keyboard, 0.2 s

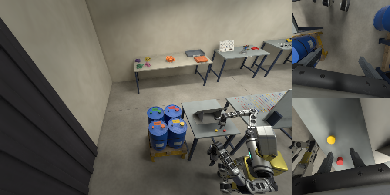R 858 1451 963, 1 100 0, 13 0 99, 50. L 461 1147 444, 0 100 0, -31 0 -95, 110. Base. Camera 1532, -6 66 75, 100 9 0

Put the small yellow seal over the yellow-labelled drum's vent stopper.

R> a13 s9
